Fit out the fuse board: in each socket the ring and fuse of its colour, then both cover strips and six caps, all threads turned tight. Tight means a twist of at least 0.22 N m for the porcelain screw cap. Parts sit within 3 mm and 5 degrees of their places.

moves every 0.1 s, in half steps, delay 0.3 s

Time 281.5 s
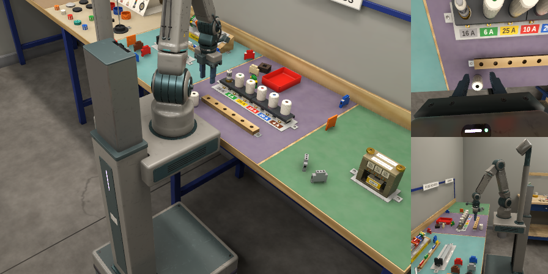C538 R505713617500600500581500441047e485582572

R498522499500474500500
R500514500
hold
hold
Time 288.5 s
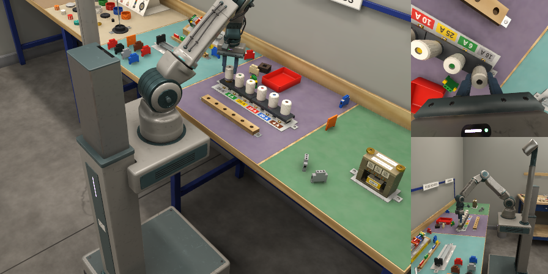C538 R531720647500600500403500526036e528610576

R501502498500550500500
R501502498500600500500
R502502499499620502500
R502502499499622502500
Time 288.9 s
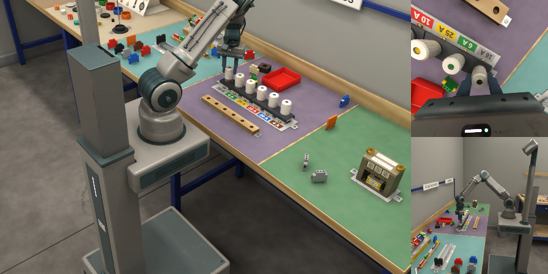C538 R531720647500600500413500548036e527609576

R501502496499622502500
R501502496499622502500
R501502496499622502500
R501504496499622502500
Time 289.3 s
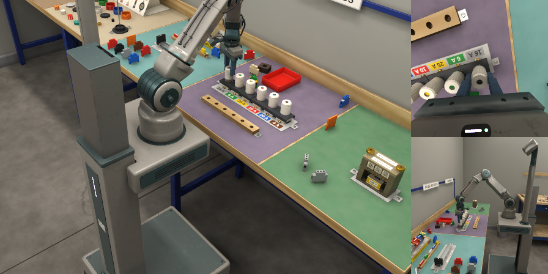C538 R531720647501600500472500596036e518605581

R501504496499620502500
R501504496501620502500
R500504494501622502500
R500504494499622502500
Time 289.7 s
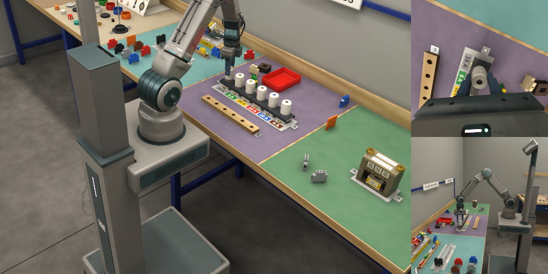C538 R531720647501600500558500582036e511603585

R500504494499622502500
R500504494499620502500
R500504494499620502500
R497504495499622502500
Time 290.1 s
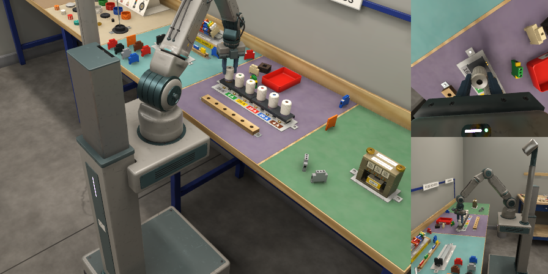C538 R531720647501600500600499506036e503602589

R497504495501622502500
R497504495501620502500
R497504495501620502500
R497504495501622502500
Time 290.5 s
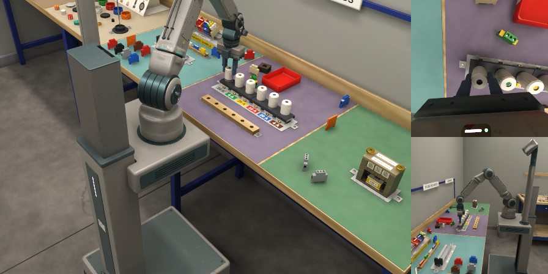C538 R531720647501600500558499419036e495602593

R499504498501622502500
R499504498501622502500
R499504498502620501500
R499504498502620501500
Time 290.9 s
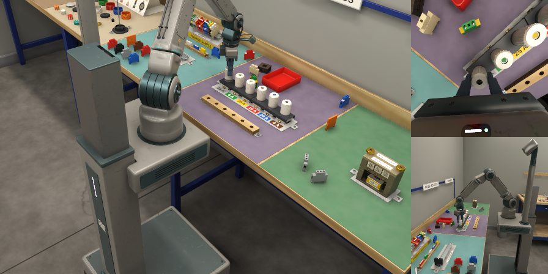C538 R531720647500600499473499404036e488603598

R501504498502622501500e459518526
R501506498502622501500
R501506498502620499500
R501506498501620498500
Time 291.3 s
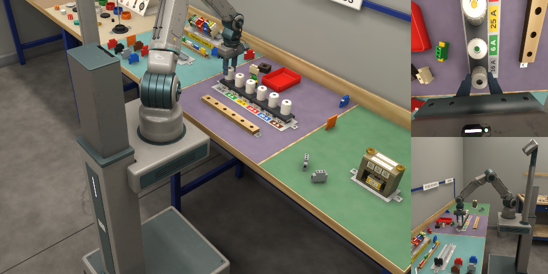C538 R531720647500600499413499451036e480606602

R503506497501622498500
R503506497501614498500
R503506497501572498500
hold
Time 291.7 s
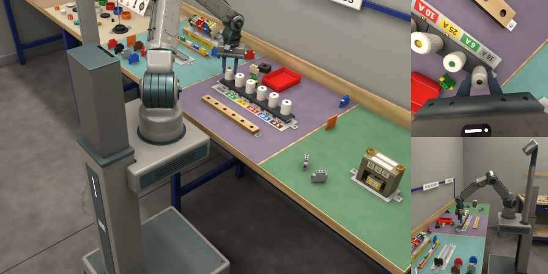C538 R531720647500600500407500538036e472611607

hold
hold
R500500500500500500500
hold
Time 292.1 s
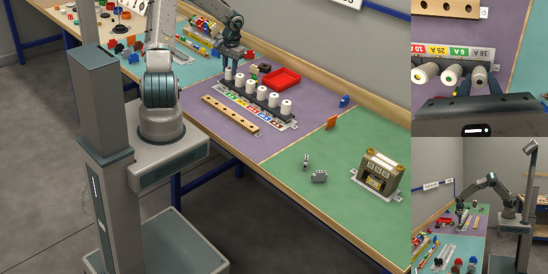C538 R531720647500600500424500565036e469613609

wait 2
R502502499500450500511
R503504497501400498500
R501506496500380500500
R501506496498378499500
R501506496498378499500
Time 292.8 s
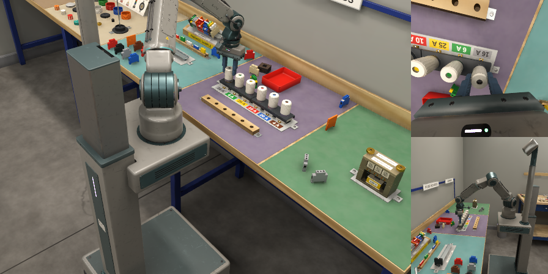C538 R531720647500600500406500535036e472610607

R500500500500378500500
R498498499500380500500
R500498500500380500500
R499500502500380500500
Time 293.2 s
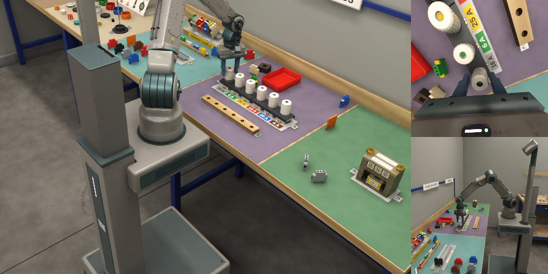C538 R531721647500600500421500439047e481606602

R499498502500380500500
R498498499500380500500
R500500500500380500500
R500500500500380500500
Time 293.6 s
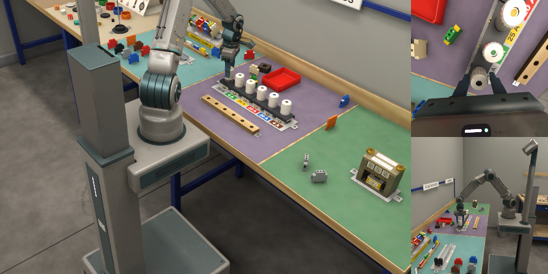C538 R531721647500600500498500400047e488603597

R501500498500380500500
R501500498500380500500
R500500500500380500500
R500500500500380500500e529500485
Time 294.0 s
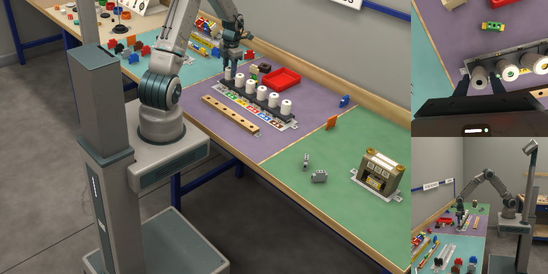C538 R531721647500600500577500436047e496602593

R500500500500380500500
R500500500501380498500
R500500500501380498500
R500500500500380500500
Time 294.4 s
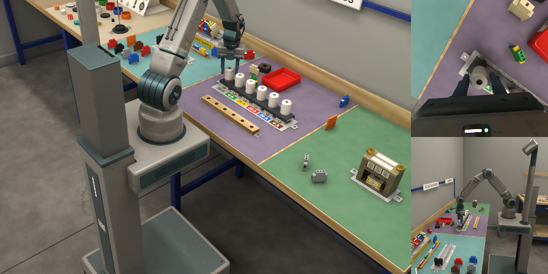C538 R531721647500600500600500509047e504602589

R500500500500380500500
R500500500501380498500
R500498500501380498500
R500500500500380500500
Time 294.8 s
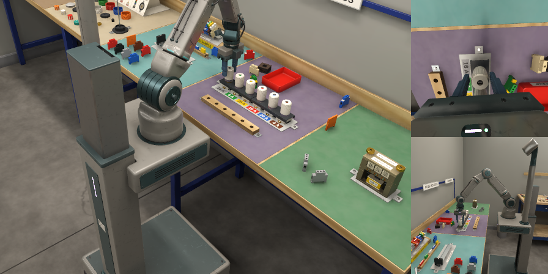C538 R531721647500600500545500589047e512603585

R501500498500380500500
R500500500501380498500
R500500500501380498500
R500500500500380500500
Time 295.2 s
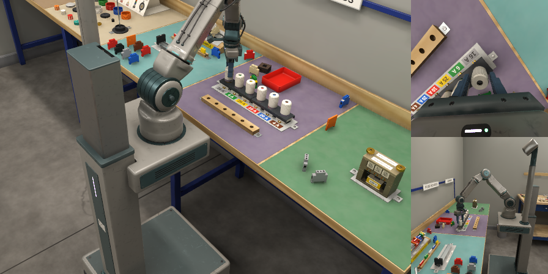C538 R531721647500600500459500591047e520606580

R501500498500388500500
R500500500502428501500
R498500499500474500500
hold
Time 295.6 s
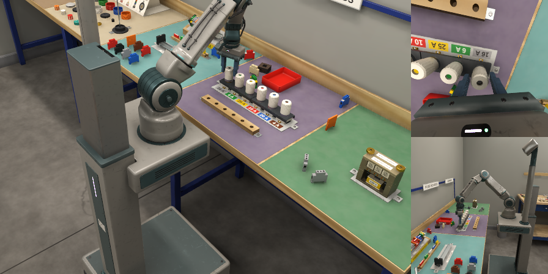C538 R531721647500600500405500531047e528610576

hold
R500500500500550500484
R500500500499600502500
R500500500500620500500
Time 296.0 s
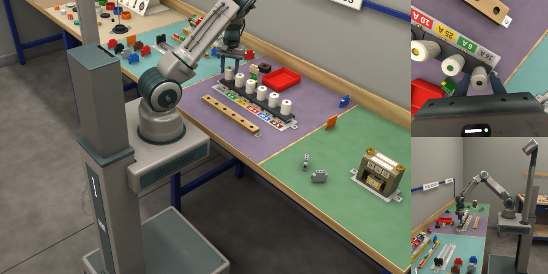C538 R531721647500600500403500526047e529611576

R502500501500620500500
R502500501499620502492
R502500501499622502500
R502500499500622500500
